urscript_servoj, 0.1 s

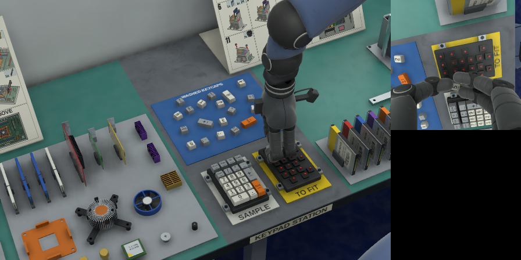R joints 122 11 -132 116 -46 14 17, 649 8 901, 1 0 -100, -99 13 -1, 4, tips 0 -16 159, 15 4 158, -15 16 161. Torso joints 655. Camera -237 438 1964, 67 -19 -72, -31 -95 -3
servoj([2.1279, 0.1912, -2.3014, 2.0232, -0.8115, 0.2396, 0.2884])
rq_move(248)
set_thumb([0.000, -0.016, 0.159])
set_index([0.015, 0.004, 0.158])
set_middle([-0.015, 0.016, 0.161])
set_torso([0.655])

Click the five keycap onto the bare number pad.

servoj([2.0957, 0.2548, -2.2512, 2.0839, -0.8849, 0.1992, -0.0089])
rq_move(255)
set_thumb([0.000, -0.013, 0.157])
set_index([0.015, 0.005, 0.158])
set_middle([-0.015, 0.010, 0.158])
